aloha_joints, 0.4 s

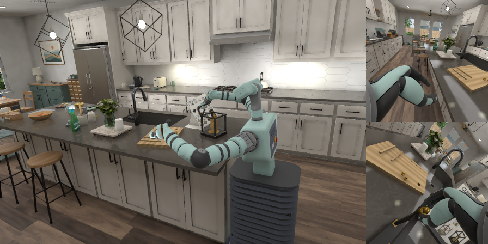R joints 84 83 -64 85 104 -79 54, 592 -410 201, 0 0 -100, 99 -13 0, 12, tips 12 27 104, 20 53 105, 6 52 104. L joints 54 88 -31 100 116 -51 69, 561 300 250, 18 -75 -64, -97 -23 0, 13, tips 13 -21 104, 13 -58 106, 6 -37 62. Torso joints 254. Base. Camera -251 1393 786, 47 -82 -31, -87 -48 -6
[0.951, 1.536, -0.546, 1.745, 2.023, -0.892, 1.211, 0.17, 0.013, -0.021, 0.104, 0.013, -0.058, 0.106, 0.006, -0.037, 0.062, 1.470, 1.456, -1.111, 1.477, 1.814, -1.371, 0.938, 0.15, 0.012, 0.027, 0.104, 0.020, 0.053, 0.105, 0.006, 0.052, 0.104, 0.254, 0.000, 0.000, 0.000]

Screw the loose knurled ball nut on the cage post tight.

[0.951, 1.536, -0.547, 1.745, 2.022, -0.892, 1.211, 0.16, 0.013, -0.021, 0.104, 0.014, -0.057, 0.106, 0.006, -0.037, 0.062, 1.664, 1.304, -1.322, 1.448, 1.770, -1.902, 2.035, 0.00, 0.014, 0.037, 0.101, 0.019, 0.047, 0.103, 0.005, 0.048, 0.103, 0.254, 0.000, 0.000, 0.000]
